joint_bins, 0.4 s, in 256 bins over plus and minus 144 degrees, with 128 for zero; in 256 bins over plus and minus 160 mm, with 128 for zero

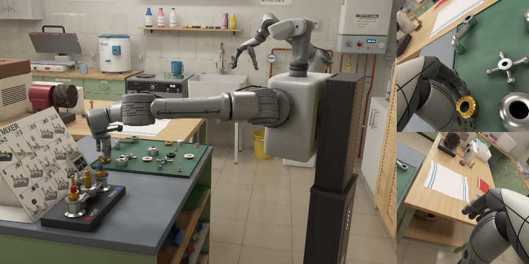R joints 27 98 16 111 -84 93 -150, 446 -401 1237, 0 0 -100, 100 0 0, 104, tips 9 -10 133, 25 112 135, 7 113 135, -11 113 131. L joints 76 54 -83 78 104 -39 -19, 776 240 886, 0 0 -100, -64 77 0, 36, tips 14 -23 134, 26 -74 136, 7 -75 135, -11 -43 71. Torso joints 695. Base. Camera -352 1361 1464, 49 -82 -28, -86 -52 2

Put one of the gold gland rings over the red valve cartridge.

127 127 129 129 127 128 128 255 128 128 128 128 128 128 128 128 128 128 128 128 129 128 128 128 129 128 128 42 129 117 125 127 134 126 127 134 125 128 128 124 132 128 128 128
